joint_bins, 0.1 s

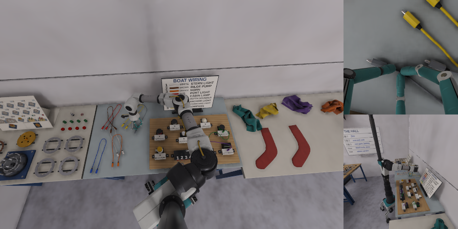R joints 73 28 -94 66 -89 73 -88, 577 -70 1, -10 14 -98, 57 -80 -17, 7, tips 0 -17 201, 6 3 199, -5 3 199. Torso joints 452. Base. Camera 33 -45 1105, 38 -27 -89, -59 -81 0

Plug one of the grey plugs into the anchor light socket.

128 128 128 128 128 128 128 13 128 128 128 128 128 128 128 128 128 128 128 128 128
